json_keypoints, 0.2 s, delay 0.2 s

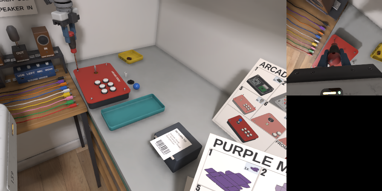R 425 495 222, 0 1 -100, 77 64 1, 31. Base. Camera 319 -346 554, 40 66 -63, 88 -48 6
{"arm": {"points": [425.2, 494.1, 341.6, 405.8, 478.9, 221.4, 445.1, 511.4, 221.7]}, "base": [0.0, 0.0, 0.000]}

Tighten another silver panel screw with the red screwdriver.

{"arm": {"points": [435.3, 494.5, 384.1, 425.0, 478.0, 263.9, 447.5, 513.0, 264.3]}, "base": [-0.2, 0.0, 0.000]}
